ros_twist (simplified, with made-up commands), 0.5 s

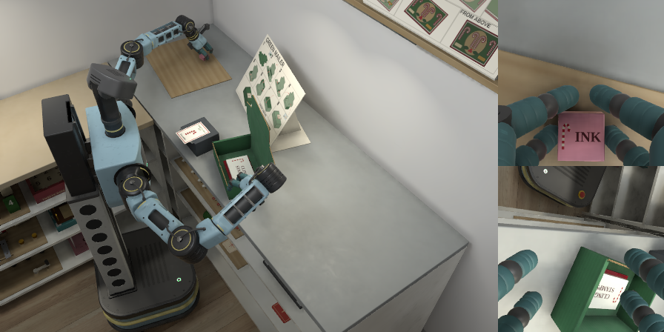R 394 -317 163, -27 51 -82, -39 72 57, 63, tips 18 -39 131, 19 40 131, -19 40 131, -19 -40 131. L 531 687 35, 42 18 -89, 38 -92 -1, 7, tips 19 14 128, 19 -9 127, -19 -23 131, -19 24 131. Base. Camera 124 -1299 1394, 20 65 -73, 95 -31 -2

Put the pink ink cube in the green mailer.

right_twist: {linear: {x: 0.000, y: 0.000, z: 0.000}, angular: {x: 0.00, y: 0.00, z: 0.00}}
right_gripper: {position: 0.063}
right_thumb: {thumb_x: 0.000, thumb_y: 0.000, thumb_z: 0.000}
right_index: {index_x: 0.000, index_y: 0.000, index_z: 0.000}
right_middle: {middle_x: 0.000, middle_y: 0.000, middle_z: 0.000}
right_ring: {ring_x: 0.000, ring_y: 0.000, ring_z: 0.000}
left_twist: {linear: {x: -0.056, y: -0.152, z: 0.162}, angular: {x: 0.00, y: 0.00, z: -0.48}}
left_gripper: {position: 0.024}
left_thumb: {thumb_x: 0.000, thumb_y: 0.000, thumb_z: 0.000}
left_index: {index_x: 0.000, index_y: 0.000, index_z: 0.000}
left_middle: {middle_x: 0.000, middle_y: 0.007, middle_z: -0.002}
left_ring: {ring_x: 0.000, ring_y: -0.007, ring_z: -0.001}
cmd_vel: {linear: {x: 0.000, y: 0.000}, angular: {z: 0.000}}
